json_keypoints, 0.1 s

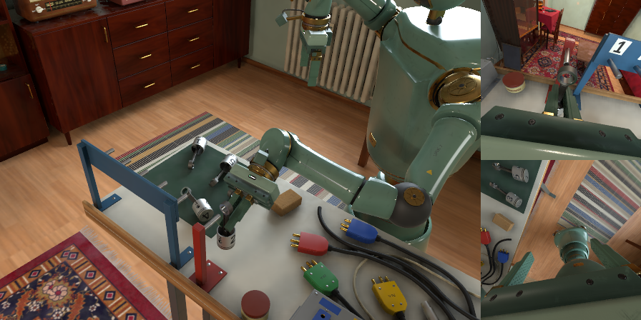R 405 56 1140, 0 0 -100, 0 -100 0, 110. L 633 469 997, 59 69 -42, 76 -65 -1, 11. Camera 648 1024 1606, -6 -78 -62, -100 5 3
{"right": {"points": [405.6, 55.7, 1259.5, 405.6, 121.1, 1139.8, 405.4, -8.9, 1139.3]}, "left": {"points": [562.9, 386.2, 1047.9, 644.8, 459.2, 997.0, 621.6, 479.1, 997.2]}}

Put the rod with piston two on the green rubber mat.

{"right": {"points": [405.6, 55.5, 1259.5, 405.6, 120.9, 1139.7, 405.4, -9.1, 1139.2]}, "left": {"points": [567.7, 375.1, 1059.7, 639.3, 452.8, 1002.0, 623.5, 465.0, 1002.2]}}
